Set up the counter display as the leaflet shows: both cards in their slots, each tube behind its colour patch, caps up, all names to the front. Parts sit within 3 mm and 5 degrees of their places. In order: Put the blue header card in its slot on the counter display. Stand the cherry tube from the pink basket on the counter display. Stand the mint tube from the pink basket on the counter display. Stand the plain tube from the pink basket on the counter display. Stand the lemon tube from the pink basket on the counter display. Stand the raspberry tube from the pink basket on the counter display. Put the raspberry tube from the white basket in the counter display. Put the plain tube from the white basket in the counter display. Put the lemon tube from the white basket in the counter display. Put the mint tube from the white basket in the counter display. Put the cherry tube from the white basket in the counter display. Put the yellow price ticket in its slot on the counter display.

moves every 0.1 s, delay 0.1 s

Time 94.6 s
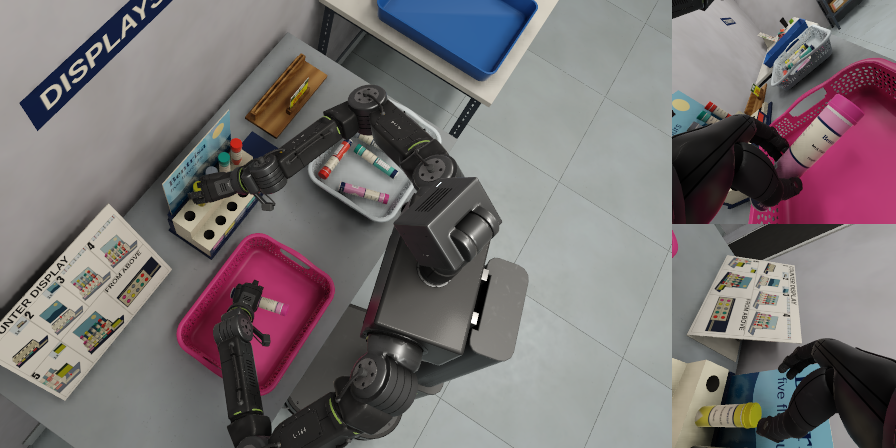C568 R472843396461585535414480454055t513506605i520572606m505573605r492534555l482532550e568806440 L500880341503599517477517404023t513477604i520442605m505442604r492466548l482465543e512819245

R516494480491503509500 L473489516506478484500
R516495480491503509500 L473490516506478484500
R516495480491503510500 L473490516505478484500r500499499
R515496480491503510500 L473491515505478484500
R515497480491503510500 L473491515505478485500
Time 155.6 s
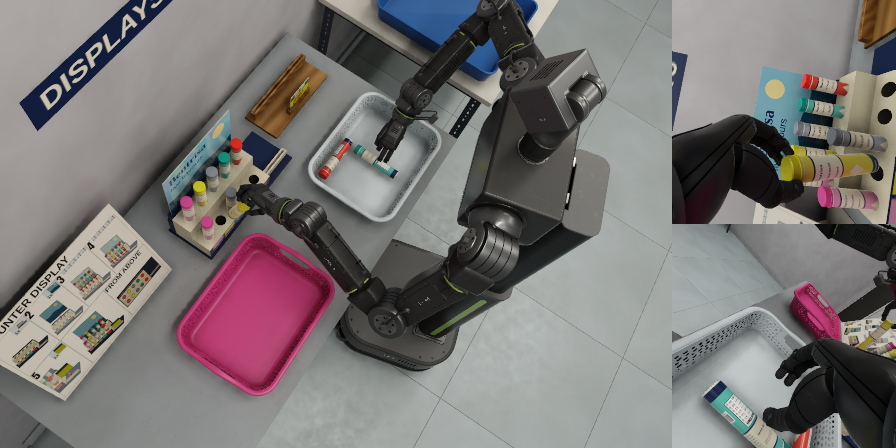C568 R594885454497600499448497414034t512516604i520562605m505563605r492534555l482533550e651797514 L492851393437577490549529417024t513480604i520443605m505443605r491465547l482465543e583838328

R502532502 L478522506499489499500
R501521500501503499500 L486516505
R501512499 L493509503500497500500
L498502501
hold
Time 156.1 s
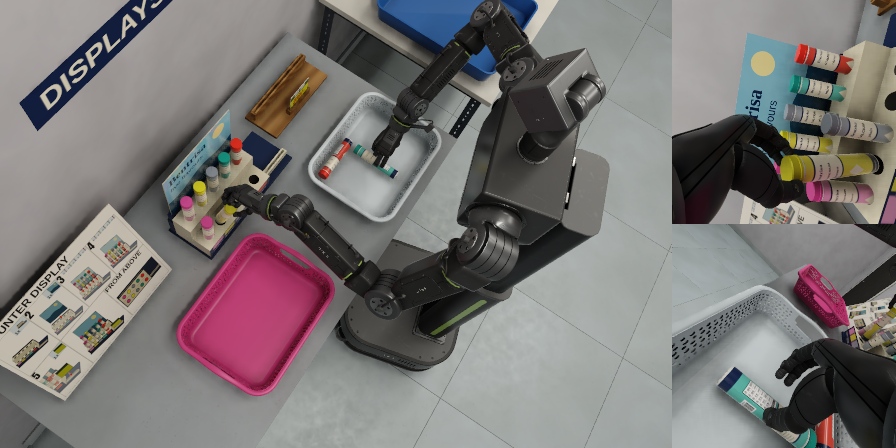C568 R594893454499600500444500417034t512516604i520562605m505563605r492534555l482533550e649802512 L486857394440578483557527422024t513480604i520443605m505443605r491465547l482465543e582839336

hold
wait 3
R500499499
L500498498
R500499498
hold
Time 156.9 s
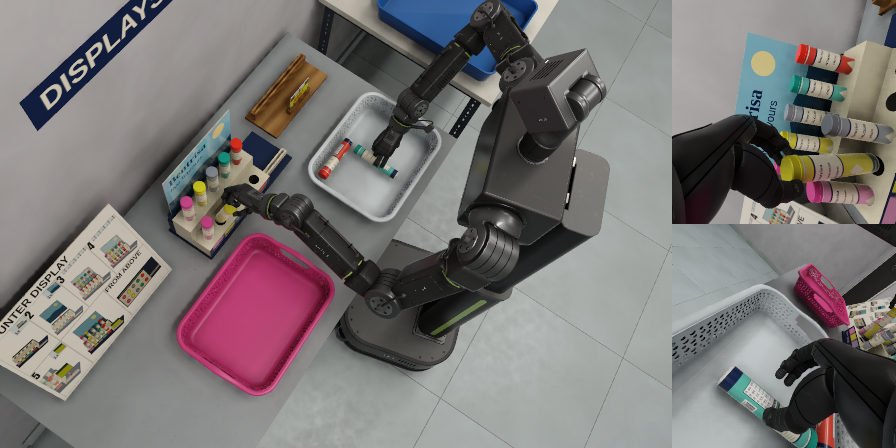C568 R594893454499600500444500417034t512516604i520562605m505563605r492534555l482533550e649802512 L486857394440578483557527422024t513480604i520443605m505443605r491465547l482465543e582839336

hold
hold
R501499499 Li498511497r500499499
hold
R501500499 L501500499
R501503499 L502503500500500502500
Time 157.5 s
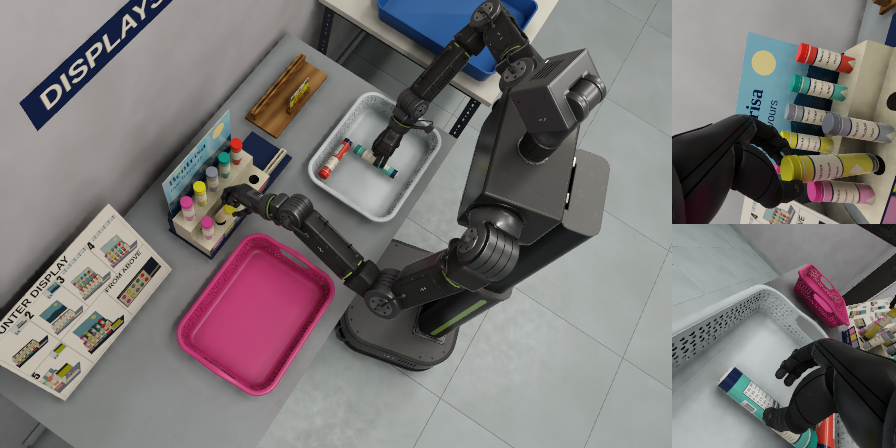C568 R594893454499600500444500417034t512516604i520562605m505563605r492534555l482533550e649802511 L485857394440578483557527422024t513480604i520443605m504443605r491464547l482465543e582838336

R501505499 L502505500
R500506499 L502506500
R500507499 L502505499
R500507499 L502503498499500499500t501480494m501511495
R501507499 L502501498498500497500
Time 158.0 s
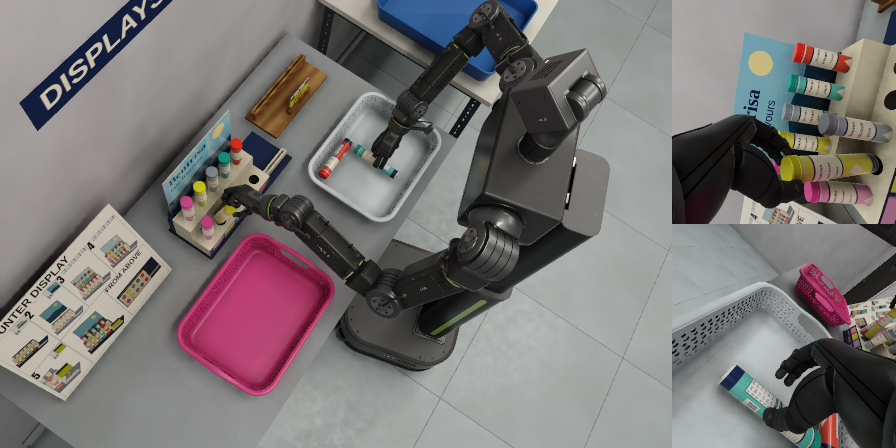C568 R594895454499600500444500417034t512516604i520562605m505563605r492534555l482533550e648804511 L486859394438577483556528422024t513480604i520443605m505443605r491464547l482465543e583839337

R501507499 L501499498497500496500
R501506499 L499498500497500495500m500510496
R501505499 L497498502497500495500
R501504499 L495499503496500495500
R501504499 L495500504496500494500
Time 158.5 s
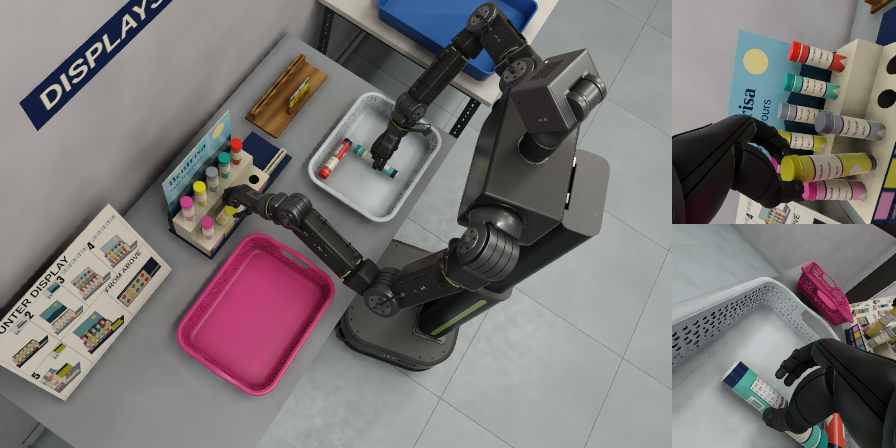C568 R594898454499600500444500417034t512516604i520562605m505563605r492534555l482533550e647805510 L485859394443580480558522421025t513480604i520443605m506443605r491464547l482465543e580838338

R501504499 L494500504496500495500
R501504499 L494500503497500495500
R501503499 L494500503497500495500
R500503499 L494501503
R500503499 L494501504497500496500
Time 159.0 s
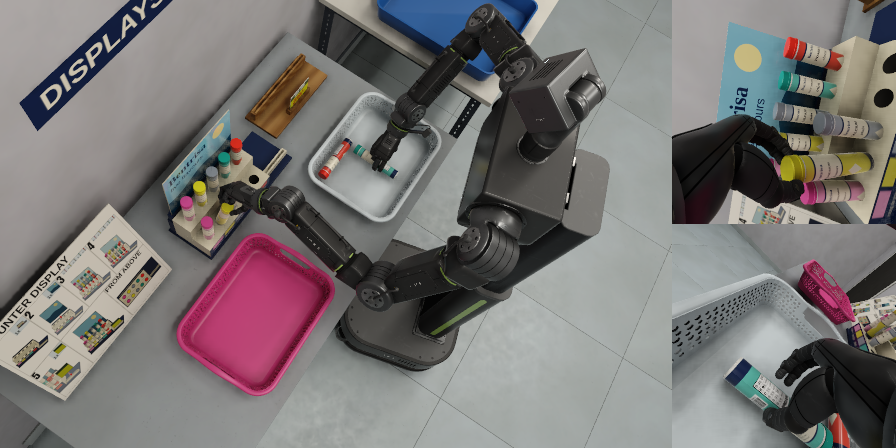C568 R594900454499600500444500417034t512516604i520562605m505563605r492534555l482533550e647806510 L483859396448582477559514421025t513480604i520443605m506443605r491464547l482465543e575835341

R500504499 L494502504497500496500
R501504499 L494501504497500496500e486491506
R501504499 L495502503498500496500e486490504
R501504499 L495501503498500496500e486490503
R501504498 L495502502498500496500e487490503
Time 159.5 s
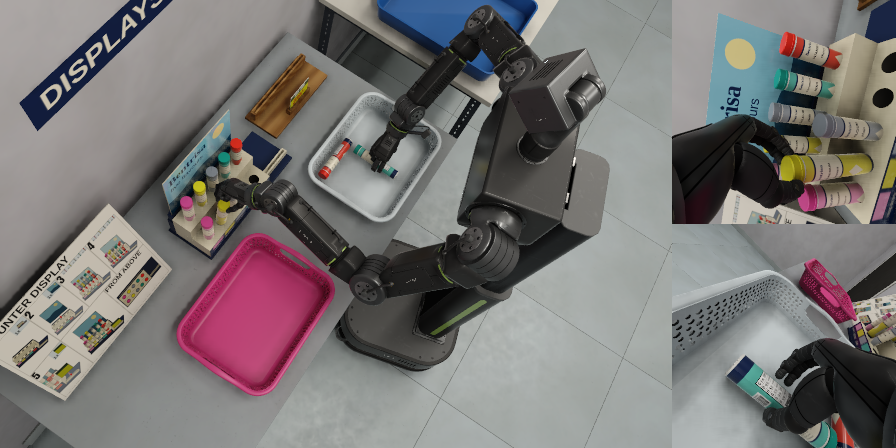C568 R594902454499600500444500417034t512516604i520562605m505563605r492534555l482533550e646807509 L480861398453584474560508420025t513480604i520443605m506443605r491464547l482465543e571832343

R501505499 L495503503498500496500e487490504
R501505499 L495503503498500497500e488490504
R501504499 L496503503498501497500e488490504
L496504502498500497500e489490504
L497505502e491491503
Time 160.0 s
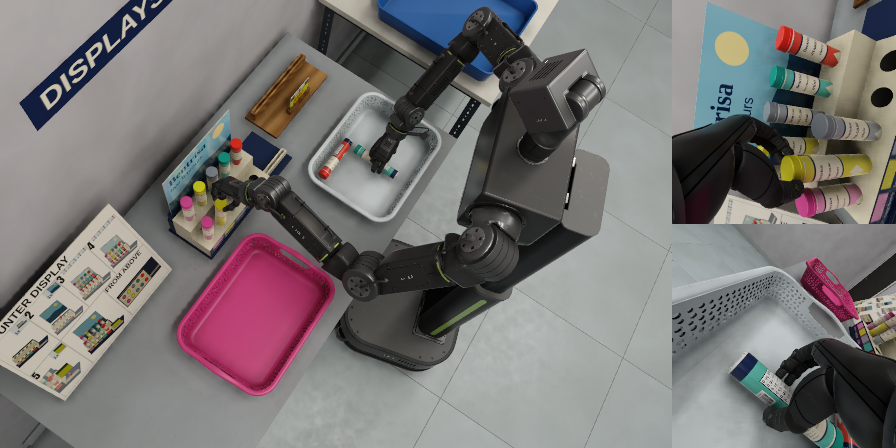C568 R594904454499600500444500417034t512516604i520562605m505563605r492534555l482533550e646808509 L478862399457586471560503420025t513480604i520443605m506443605r491464547l482465543e566828344

L498506500499500498500
L500506500t502480494
L500507499
L501507499
L501507499
